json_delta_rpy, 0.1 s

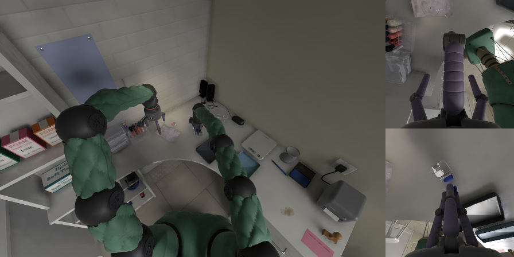R 720 35 45, 3 1 -100, 71 -71 2, 12. L 570 264 265, 0 0 -100, 0 -100 0, 102. Camera 52 9 925, 62 6 -78, 9 -100 0

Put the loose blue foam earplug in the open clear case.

{"right": {"position": {"x": 0.5, "y": 0.0, "z": -1.8}}}
